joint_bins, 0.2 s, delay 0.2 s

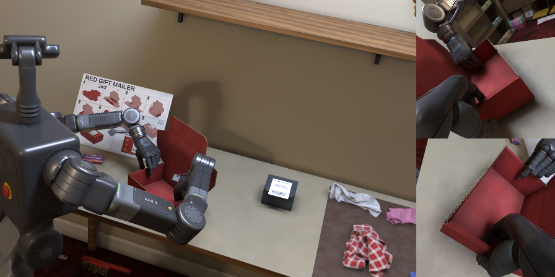R joints 58 28 -62 79 75 -80 -46, 493 -126 28, -1 -27 -96, 4 96 -27, 4, tips 15 33 123, 19 58 123, 6 46 64, -11 45 58, -21 41 52. L joints 50 32 -47 76 95 -74 -67, 499 115 53, 2 -19 -98, 2 98 -19, 13, tips 15 -27 124, 15 -67 125, 6 -43 74, -10 -40 66, -21 -39 59. Torso joints 320. Base. Camera -494 -1154 1114, 63 61 -48, 74 -67 12

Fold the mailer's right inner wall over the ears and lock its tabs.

128 127 126 127 125 128 128 18 128 127 128 128 129 128 128 128 128 128 128 128 128 128 128 128 128 128 128 128 128 128 32 128 128 128 128 128 128 128 128 128 128 128 128 128 128 128 128 128 128 128
